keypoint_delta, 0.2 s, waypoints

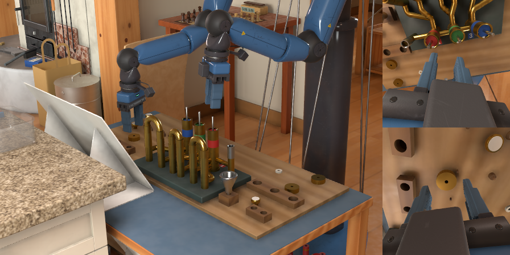R -216 765 1956, 0 100 0, 50 0 87, 56. L 43 599 1693, -10 99 -3, -33 0 94, 30. Base. Camera 829, -1 37 93, 100 3 0

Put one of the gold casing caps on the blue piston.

R500503500478501520524501479 L549521466490502520524501478 B500500500
